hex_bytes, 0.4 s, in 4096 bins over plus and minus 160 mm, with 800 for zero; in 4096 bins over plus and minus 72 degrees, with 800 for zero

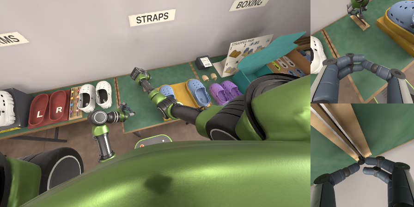R -105 787 616, -19 79 59, -97 -25 3, 7, tips 0 -14 130, 12 14 131, -12 8 130. L -178 662 256, 16 73 66, 90 17 -41, 0, tips 0 6 128, 12 -3 130, -12 -3 130. Base. Camera 1620, 0 92 40, 100 0 0

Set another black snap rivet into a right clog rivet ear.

7AF80576F8078127EFF45800800800800800800800800800800800800800800800FFF800800800800800800800800800800800800
